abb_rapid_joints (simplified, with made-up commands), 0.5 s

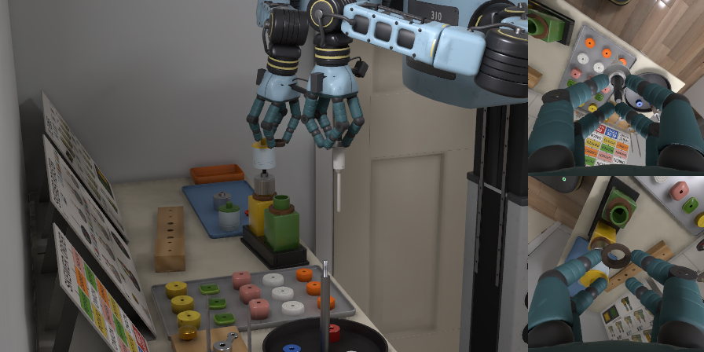R joints 94 11 -91 88 86 -97 47, 464 -4 1077, 10 -16 -98, 86 50 1, 30, tips 19 -23 131, 19 23 131, -19 19 130, -19 -18 130. L joints 88 57 -76 112 94 -102 -9, 439 223 1122, 0 0 -100, -43 90 0, 16, tips 18 17 130, 19 -15 130, -19 -8 128, -19 6 129. Torso joints 789. Base. Camera 1055 1568 1521, -33 -90 -30, -94 35 -2
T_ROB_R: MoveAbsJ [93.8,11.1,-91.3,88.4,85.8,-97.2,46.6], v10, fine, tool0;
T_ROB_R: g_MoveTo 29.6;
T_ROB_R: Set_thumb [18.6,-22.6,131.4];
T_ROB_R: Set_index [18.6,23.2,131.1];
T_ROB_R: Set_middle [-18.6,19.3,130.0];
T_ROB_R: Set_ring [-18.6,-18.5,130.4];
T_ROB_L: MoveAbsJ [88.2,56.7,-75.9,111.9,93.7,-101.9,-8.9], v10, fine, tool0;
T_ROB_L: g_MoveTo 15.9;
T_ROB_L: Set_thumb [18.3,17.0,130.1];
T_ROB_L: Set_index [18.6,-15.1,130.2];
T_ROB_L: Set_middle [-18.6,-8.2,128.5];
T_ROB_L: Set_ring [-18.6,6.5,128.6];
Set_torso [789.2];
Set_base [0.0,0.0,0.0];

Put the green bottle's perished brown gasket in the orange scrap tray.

T_ROB_R: MoveAbsJ [94.9,34.3,-89.6,105.9,86.9,-100.8,48.9], v300, fine, tool0;
T_ROB_R: g_MoveTo 15.2;
T_ROB_R: Set_thumb [18.6,-19.8,130.9];
T_ROB_R: Set_index [18.6,19.4,130.3];
T_ROB_R: Set_middle [-18.6,19.2,130.1];
T_ROB_R: Set_ring [-18.6,-19.0,130.3];
T_ROB_L: MoveAbsJ [88.3,56.7,-75.9,111.9,93.8,-102.1,-9.0], v10, fine, tool0;
T_ROB_L: g_MoveTo 1.4;
T_ROB_L: Set_thumb [18.3,13.3,129.0];
T_ROB_L: Set_index [18.6,-8.4,128.1];
T_ROB_L: Set_middle [-18.6,-7.2,128.2];
T_ROB_L: Set_ring [-18.6,6.2,128.0];
